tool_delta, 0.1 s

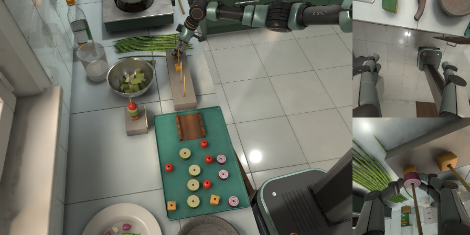R -25 928 1011, -42 91 -1, -16 -8 -98, 27, tips 0 -22 144, 12 22 145, -12 22 146. L 363 736 26, 0 100 0, -25 0 97, 126, tips 0 75 145, 12 -74 147, -12 -74 147. Base. Camera 1014, -2 82 57, 100 3 0

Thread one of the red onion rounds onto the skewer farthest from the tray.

R506500509500502500485t500521491i500483495m500481493 L501502500500500500500 B500500500
